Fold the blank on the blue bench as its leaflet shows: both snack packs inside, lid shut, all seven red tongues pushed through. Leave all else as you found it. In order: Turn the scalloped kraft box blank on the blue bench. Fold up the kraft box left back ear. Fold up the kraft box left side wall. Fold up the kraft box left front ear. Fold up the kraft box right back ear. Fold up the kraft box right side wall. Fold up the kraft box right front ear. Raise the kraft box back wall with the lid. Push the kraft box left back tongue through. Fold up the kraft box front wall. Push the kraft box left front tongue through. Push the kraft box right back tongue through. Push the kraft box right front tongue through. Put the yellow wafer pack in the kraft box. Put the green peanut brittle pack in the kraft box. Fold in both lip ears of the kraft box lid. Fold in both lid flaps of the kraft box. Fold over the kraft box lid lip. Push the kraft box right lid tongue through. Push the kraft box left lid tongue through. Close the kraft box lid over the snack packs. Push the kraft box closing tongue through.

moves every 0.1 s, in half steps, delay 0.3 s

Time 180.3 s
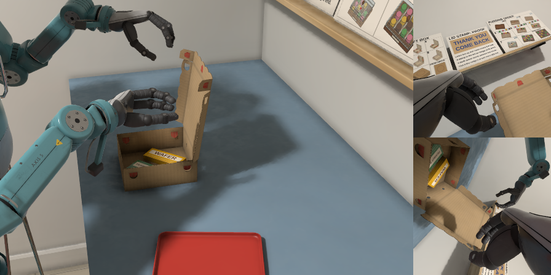C529 R482616487596517523479488597027t515526624i521568625m504568625e411618389 L473605552559572464420554476034t515478624i521429625m504428625e371629584

L572458449532522556500e681382504
L581466445532520561500e665350503
L582482446525512558500e629346494
L583506452515504550500e593364477
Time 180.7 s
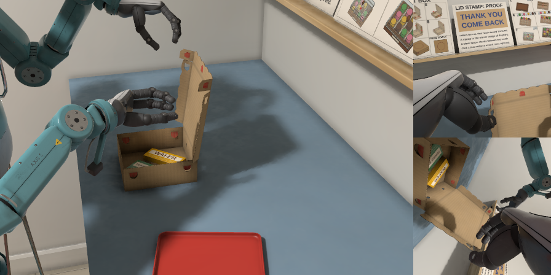C529 R482616487596517522479488597027t515526624i521568625m504568625e411618389 L478599548540579454410524464034t515478624i521429625m504428625e392623579

L564516465507498535500e557404473
L531510485503498515500
hold
hold
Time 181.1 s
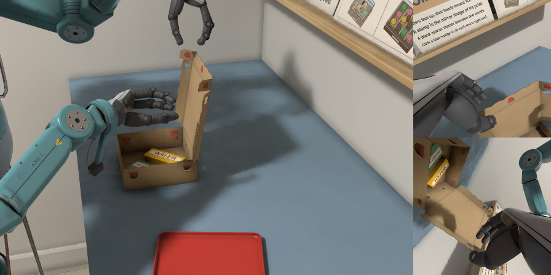C529 R482616487596517522479488597027t515526624i521568625m504568625e411618389 L494596538498594466404489475034t515478624i521429625m504428625e421593577

L502502501
L503504500t500497500i500503500m500503500
L498518499t500495500i500505500m500505500e494506510
L493534499501498498500i500505500m500505500e489510522
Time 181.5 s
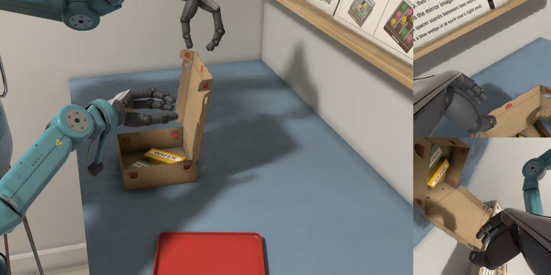C529 R482616487596517523479488597027t515526624i521568625m504568625e411618389 L497598536492594467405483474034t515478624i521429625m504428625e424587575

L493544499t500496500i500506500m500505500e485512527
L493542499t500497500i500506500m500505500e488510524
L497526500t500497500i500506500m500505500e493506515
Lt500497500i500506500m500505500
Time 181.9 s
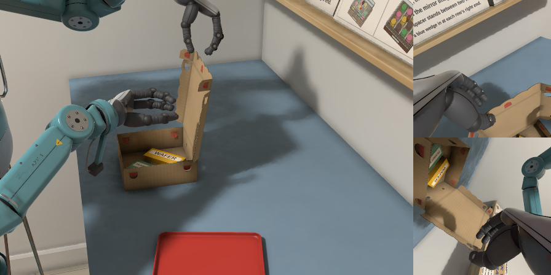C529 R482616487596517523479488597027t515526624i521568625m504568625e411618389 L497601536492594468405483474026t515474624i521433626m504433625e423588577

L500500500t500496500i500506500m500505500
Li500506500m500505500
Lt499496500i500506500m500505500
Rt502496500i500502500m500502500 Lt499496501i500506500m500505500
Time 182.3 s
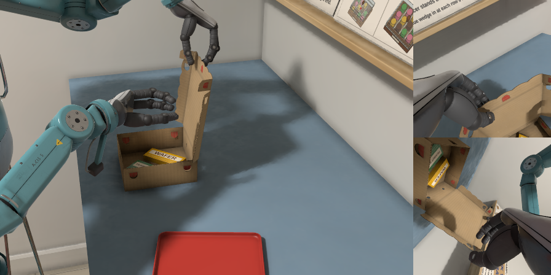C529 R482616487596517523479488597027t515526624i521568625m504568625e412618388 L496607535493594468405484473016t516470624i521440626m504439625e421590580

Rt508494501i500503500m500504500 Lt500496500m500505499
Ri500503500 Lt500495500m500505500
Lt500494500m500503500
Rt502499500 Lt500498499i500503499m500499500
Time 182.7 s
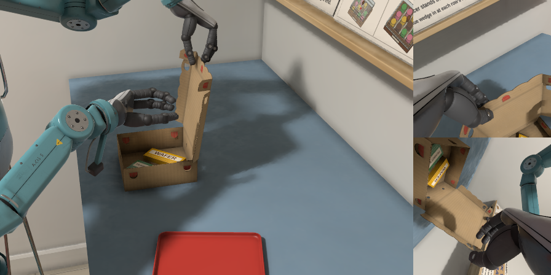C529 R482616487596517523479488597028t515525624i521568625m504568625e412618388 L496607535493594468405484473005t515466624i521447626m504445626e421590580

Lt501487495i499511496m500503497
Lt503477489i498518492m500508495
Lt504471486i498521489m501509495
hold
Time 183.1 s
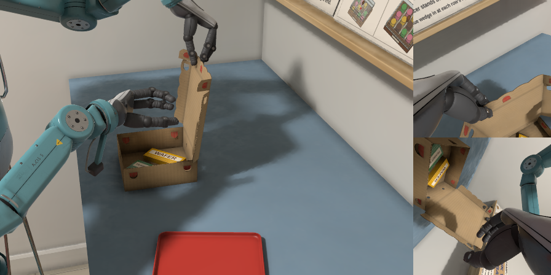C529 R482616487596517523479488597036t523520625i521571625m504571625e412618388 L496607535493594468405484473000t515463625i521449626m504448626e421590580

Lt504471486i497521489m501508496
hold
hold
R504502508 L493500499504500483500
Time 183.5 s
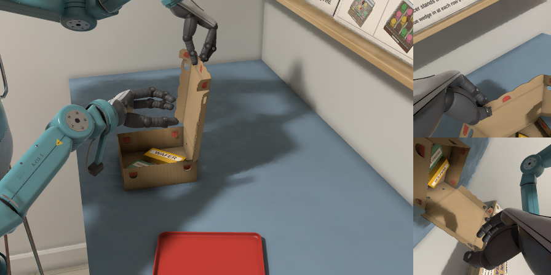C529 R482616487596517523479488597036t523520625i521571625m504572625e412618388 L496607535493594468405484473000t515461624i521451625m505449624e421590580

R509502518 L487500497508500462500
R510502522501500498500 L483500499510500454500
R510502522 L484500497510502454500
R510502522 L485504496509502455500
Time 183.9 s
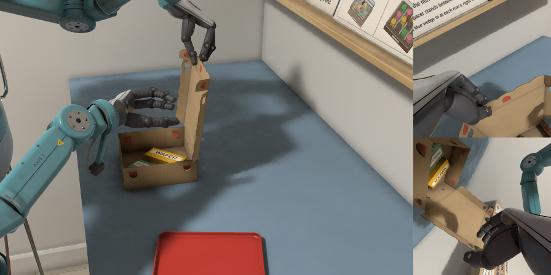C529 R483616488596517523479488597036t523520625i521571625m504572625e412618389 L496607535501595470404493473000t515461624i521451625m505449624e420591581

R509502521 L484506497509500455500
R505502512 L484508497510500454500
R502502504 L485510496510500454500
L487514497510500454500e448540511
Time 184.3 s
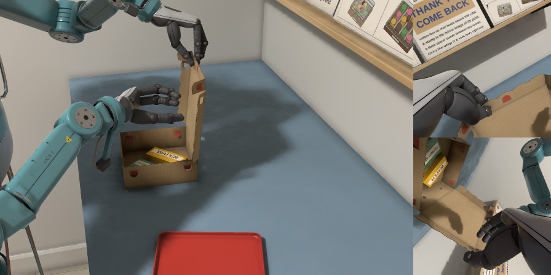C529 R485616493596516523479488597036t523520625i521571625m504572625e415621394 L494607535533592477407527474000t515460624i521451625m505449624e411600588

L488516498510500454500
L488518498512500455500
L490520497511500457500
L491520498511500457500t504473487i497523488m500509495
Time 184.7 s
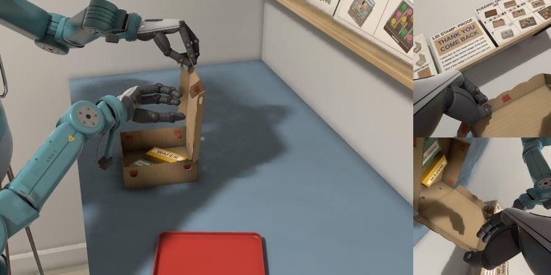C529 R485616494596516523479488597036t523520625i521571625m504572625e415622396 L492607535563576484422559478000t515460623i521450625m505449625e401609591

L493522499511500457500e453542481
L496524499511500457500e458536478
L497526500511500457500e468530476
L497526500511498457500e480522478
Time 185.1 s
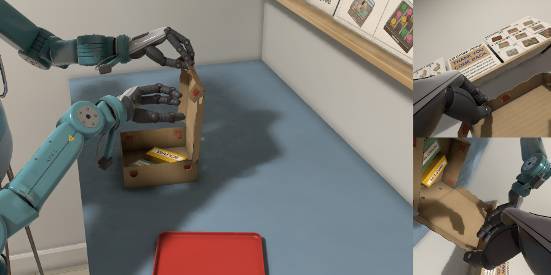C529 R485617494596517523479488597036t523520625i521571625m504572625e415621396 L490608534584553489446583483000t515460623i521450626m504449625e390619589

L498528499509500458500
L500526500509500468500
L501522498507500480500
L501516498503500490500
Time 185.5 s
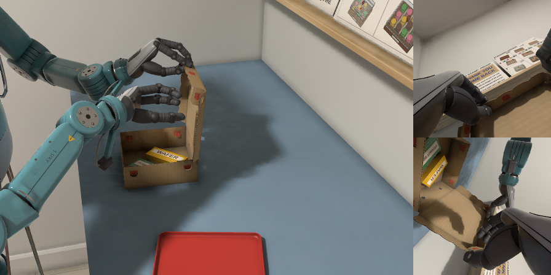C529 R485616494596517523479488597036t523520625i521571625m504572625e415622395 L490610534597523493476597490000t515460623i521450626m504449625e383625584

hold
L503506500
L503502500
hold
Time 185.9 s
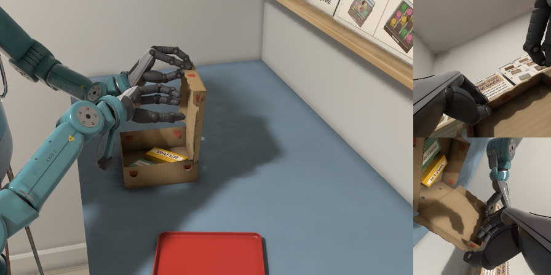C529 R485616494596516523479488597036t523520625i521571625m504572625e415622396 L489611534599509493491599494000t515460623i521450626m504448625e385625583

hold
hold
L502502501
L502500501
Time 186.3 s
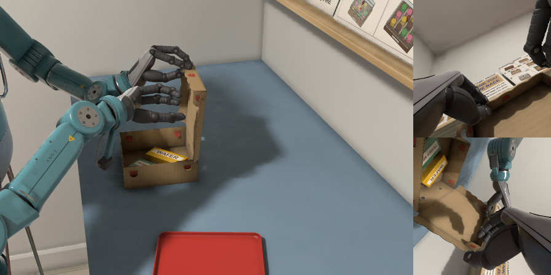C529 R485617494596517523479488597036t523520625i521571625m504572625e415622396 L489611534599509493490599494000t515460623i521450625m504449625e385625583

hold
hold
L503508500
L503514500
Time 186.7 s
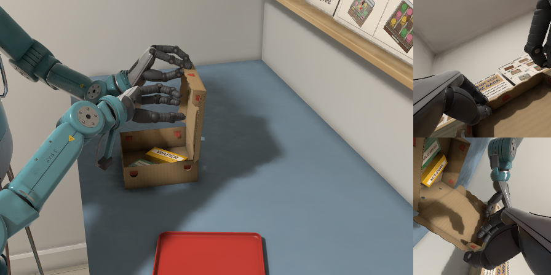C529 R485616494596517523479488597036t523520625i521571625m504572625e415622395 L489611534599510493490599494000t515460623i521450625m504449625e385625583

L502514501
Lt504474488i497524488m501510495
L502504501
L502500501
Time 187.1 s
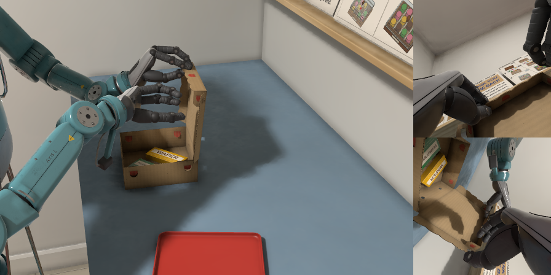C529 R485616494596516523479488597036t523520625i521571625m504572625e415621395 L489611534599509493491599494000t515460623i521450625m504449625e385625583

L502500501
hold
hold
hold
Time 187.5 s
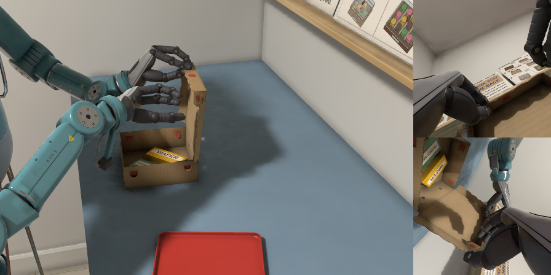C529 R485617494596517523479488597036t523520625i521571625m504572625e415622395 L489611534599509493490599494000t515461624i521451625m505450625e385625583

L502500501
hold
Lt504472487i497522489
hold
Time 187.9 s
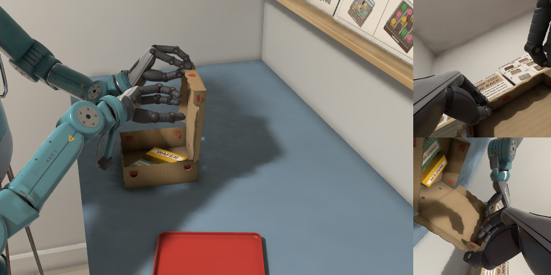C529 R485616494596517523479488597036t523520625i521571625m504572625e415622395 L489611534599510493490599494000t515461624i521452625m505450625e385625583

hold
R512508513502496494500
R525514524503494490500
R533512523504496493500
R535508514
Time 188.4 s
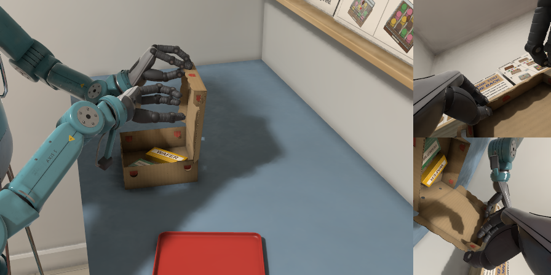C529 R485617494596516523479488597036t523520625i521571625m504572625e415622395 L490611534599510493490599494000t515461624i521452625m505450624e385625583

R538506508
R535504508 L500502500
R521502512500506500500
R504500514497514500500
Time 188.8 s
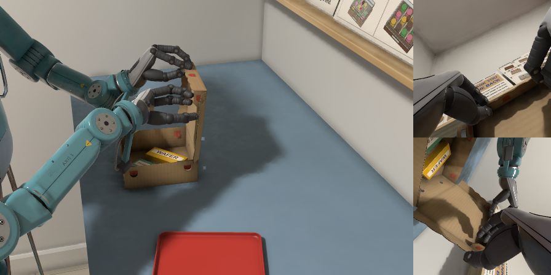C529 R492619499596511526476487596036t523520625i521571625m504572625e418623400 L490611534599510493490599494000t515461624i521452625m505450624e385625583

R497500510
R497500503500504500500
hold
R500500500t501501499
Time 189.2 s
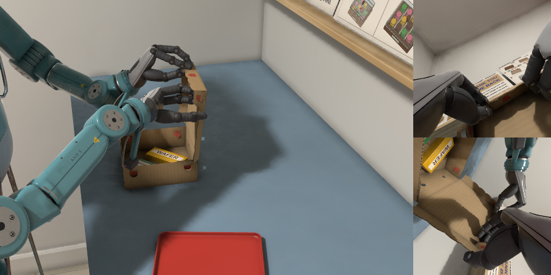C529 R496619501597512521480487597036t523520625i521571625m504572625e420625405 L490611534599510493490599494000t515461624i521452625m505450625e385625583

Rt500501500
Rt499508501
Rt496508501
Rt497509500
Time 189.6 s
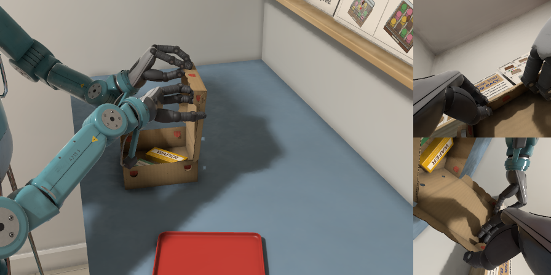C529 R496619501597511519482487598036t523520624i521571625m504572625e419626406 L490611534599510493490599494000t515461624i521452625m505450625e385625583

Rt499512499
Rt503514498
Rt503515497
Rt502515496
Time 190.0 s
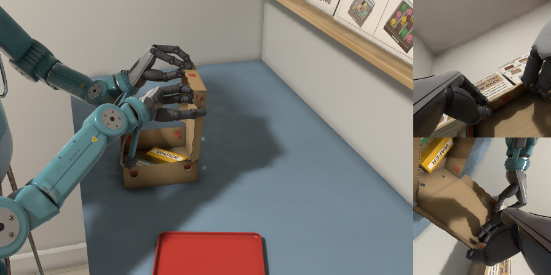C529 R496619501597512519482487598029t520527626i521571625m504572625e419626406 L490611534599510493490599494000t515461624i521452625m505450625e385625583

Rt502514496
Rt502514495
Rt502514495
R499500502500500500500
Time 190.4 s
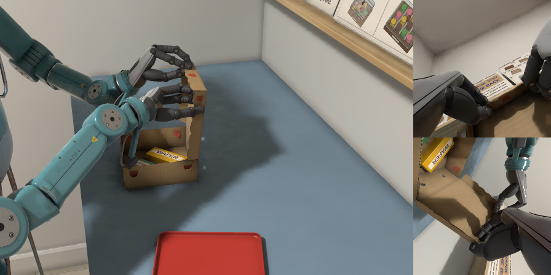C529 R496619501597512519482488598016t522540624i521571625m504572625e419626406 L490611534599510493490599494000t515461624i521452625m505450625e385625583

hold
Rt501506497
Rt501502499i500495500m500494500
Rt501499500i501495500m500492498
Rt501496502i501495500m500491497
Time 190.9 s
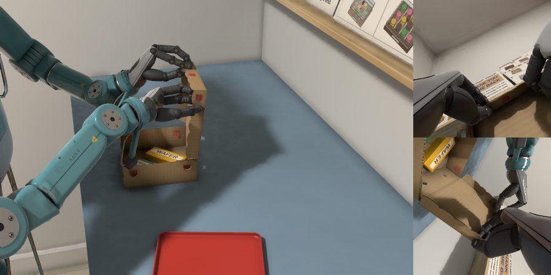C529 R496619500598511519482488598009t523547622i521571625m504572625e419626406 L490611534599510494490599494000t515461624i521452625m505450625e385625583

Rt501495502i500494500m500491496
Ri500494500m500491496
Rt501500500i499493499m500491496
Rt501505499i499492498m501492496
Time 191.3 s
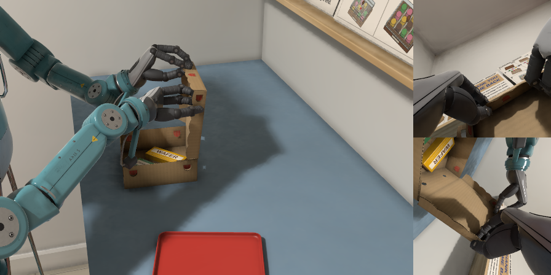C529 R496619501597511519482488598007t523542624i522566625m504563623e419626406 L490611534599510493490599494000t515461624i521452625m505450625e385625583

Rt502509497i499492497m501492495
Rt502513495i500492497m501492495
Rt502515494i500492497m500492495
Rt502516493i500493498
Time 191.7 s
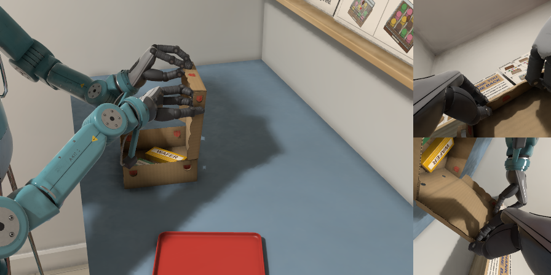C529 R496619501597511519482488598003t524539625i521557624m504557621e419626406 L490611534599510493490599494000t515461624i521452625m505450625e385625583

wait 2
Rt505491500i499504500m500505499
Rt507490501m501505499
Rt508488501i498505500
Rt502488501i499504500m501505499
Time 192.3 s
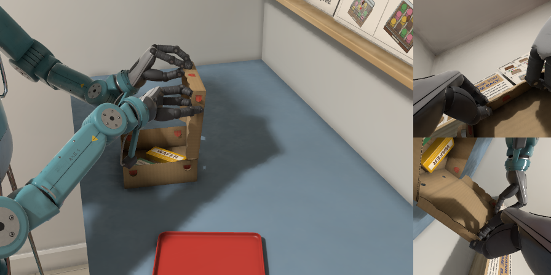C529 R496619501597511519482488598000t524543623i522556624m504557620e419626406 L490611534599510493490599494000t515461624i521452625m505450625e385625583

Rt496489501i500504500m500507502
Rt493490501i501505500m499509504
Rt494491500i501506501m499505503
Rt496495500i500508501m499503502
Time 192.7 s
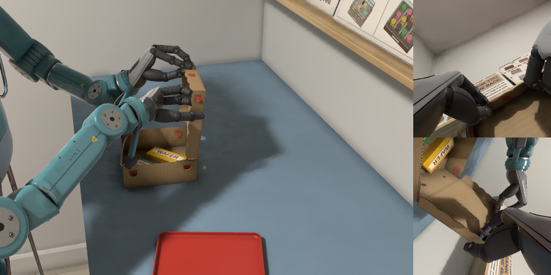C529 R496619501597512519482488598016t532530624i520561624m505562619e419626406 L490611534599510493490599494000t515461624i521452625m505450625e385625583

Ri500507501m500502502
hold
Rm500502502 Lt505471486m500508495
hold
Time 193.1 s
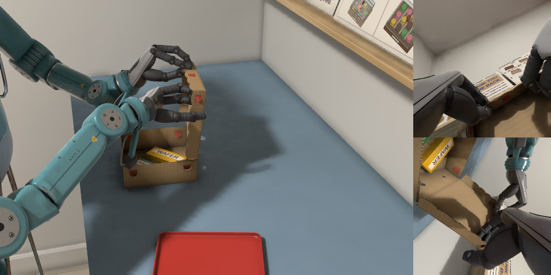C529 R496619501597511519482488598035t524519625i521568625m504570622e419626406 L490611534599510493490599494000t515461624i521452625m505450625e385625583

hold
Rt492504499i500499500 Lt502485494i498511495m501504498
Rt492508499i500496500m500499500 Lt500501500i500499500m501500500
Rt494503499i500499500m499500500 Lm500499500
Rt498506499i500496499m500498500 Lt500502500i501499500m500499500
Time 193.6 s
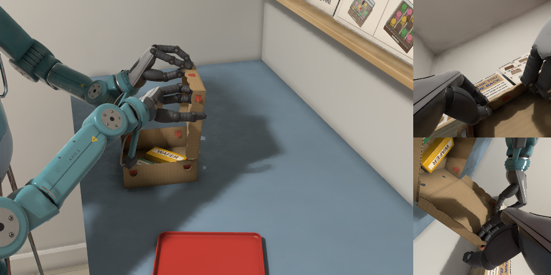C529 R496619501597511519482488598039t523519625i521573625m504573625e419626406 L490611534599510493490599494000t515461624i521451625m504450625e385625583

Rt499498500i500501500m500499500 Lt500502500i500499500m500498499
L498500499t500503500i500499500m500498500
Lt500508500i500488500m500490500
Lt500512500i500481499m500486500
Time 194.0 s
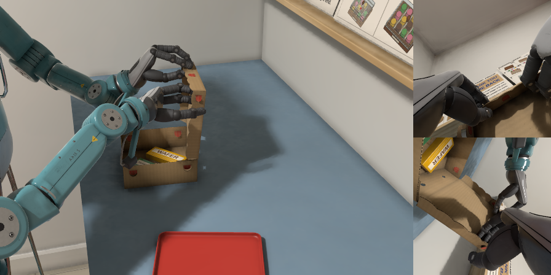C529 R496619501597511519482488598030t516525624i521569625m504572625e419626406 L490611534599510493490599494001t515463624i521448626m504447625e385625583

Lt500511500i500483500m500487500
Lt500505500i500492499
Li500499500
hold
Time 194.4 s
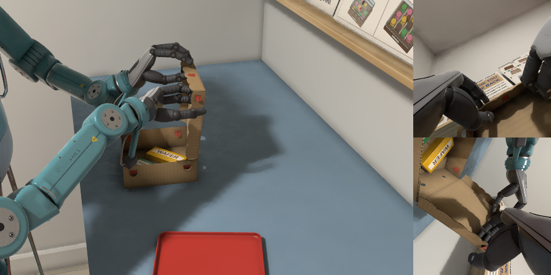C529 R496619501597511519482488598034t515523624i521571625m504571625e419626406 L489611534599510493490599494022t515473624i521435625m504436625e385625583

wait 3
L499500502
Re507494495
Re519484487
Re530474481
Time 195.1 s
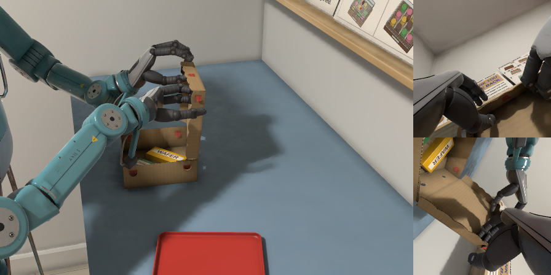C529 R496619501597511519482488598034t515522624i521571625m504571625e419626406 L489611534599510493490599494030t515476624i521431625m504431625e385625583

Re537468479
Re538466480
Re540464481
Re540460484
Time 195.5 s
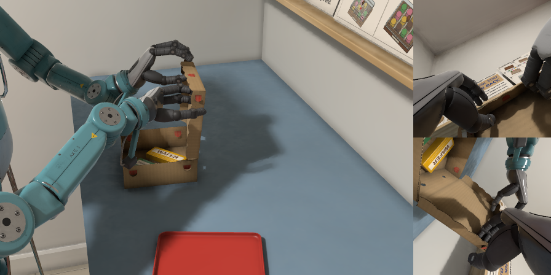C529 R496619501597511519482488598034t515522624i521571625m504571625e422623404 L489611534599510493490599494030t515476624i521431625m504431625e384625583

R500500500e541456485
R490498499e529464485 L492498501
R471496494e506482484 L476498501
R457494492e489496482 L465496502
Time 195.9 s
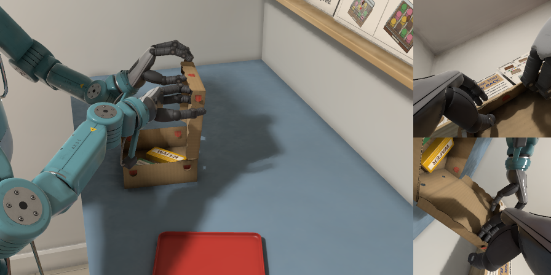C529 R496619501598511519482488598034t515522624i521571625m504571625e431615400 L489611534599510493490599494030t515476624i521431625m504431625e384625583

R450496491e483502483 L462496505
R463494497515500504500e475516492 L469498508514500502500
R482490509541500514500 L478506513540500502500
R494486516558498521500 L483508517561498502500
